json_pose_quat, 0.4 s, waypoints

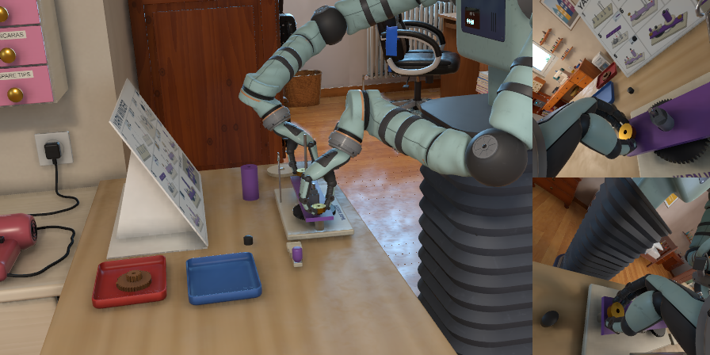R 429 -123 62, 0 0 -100, -77 64 0, 22, tips 13 21 105, 20 55 106, 6 56 106. L 438 94 62, 0 0 -100, -94 -35 0, 21, tips 13 -23 104, 20 -56 105, 5 -55 105. Base. Camera 667 1201 529, -11 -94 -34, -99 14 -6
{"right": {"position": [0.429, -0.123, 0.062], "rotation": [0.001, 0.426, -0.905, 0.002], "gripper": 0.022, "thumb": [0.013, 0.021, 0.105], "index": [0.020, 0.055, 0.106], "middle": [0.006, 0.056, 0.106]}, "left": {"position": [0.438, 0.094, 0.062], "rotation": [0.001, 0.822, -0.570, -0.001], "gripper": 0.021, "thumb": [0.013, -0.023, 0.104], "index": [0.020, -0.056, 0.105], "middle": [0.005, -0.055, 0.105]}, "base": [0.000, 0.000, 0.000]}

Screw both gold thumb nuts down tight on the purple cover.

{"right": {"position": [0.429, -0.123, 0.061], "rotation": [0.000, 0.115, -0.993, 0.001], "gripper": 0.004, "thumb": [0.014, 0.041, 0.099], "index": [0.019, 0.048, 0.102], "middle": [0.005, 0.046, 0.102]}, "left": {"position": [0.438, 0.095, 0.061], "rotation": [0.002, 0.595, -0.804, -0.001], "gripper": 0.004, "thumb": [0.014, -0.038, 0.100], "index": [0.019, -0.047, 0.103], "middle": [0.005, -0.049, 0.103]}}
